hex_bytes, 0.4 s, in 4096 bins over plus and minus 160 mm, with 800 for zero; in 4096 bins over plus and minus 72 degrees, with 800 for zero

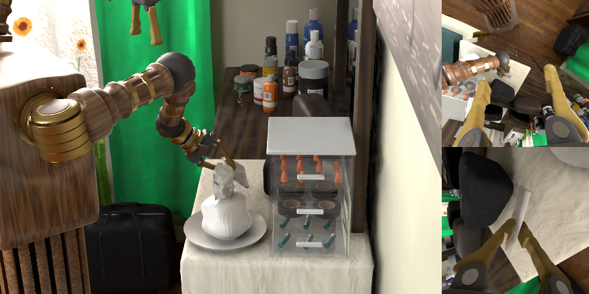R -8 901 1776, 72 68 9, -68 73 -8, 1. L -207 533 1806, 0 100 0, -55 -1 84, 100. Camera 1223, -1 43 90, 100 3 0

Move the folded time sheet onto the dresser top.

7FE8948987E0801802FFA800800800800800800000
